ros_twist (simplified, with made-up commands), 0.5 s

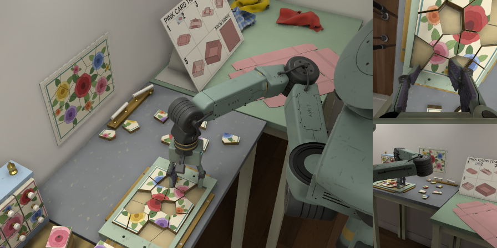R 561 -15 36, 0 0 -100, 96 27 0, 66. Base. Camera 176 680 976, 36 -65 -67, -88 -48 -1

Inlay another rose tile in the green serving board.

twist: {linear: {x: 0.007, y: -0.022, z: 0.037}, angular: {x: 0.00, y: 0.00, z: 0.00}}
gripper: {position: 0.065}
cmd_vel: {linear: {x: 0.000, y: 0.000}, angular: {z: 0.000}}
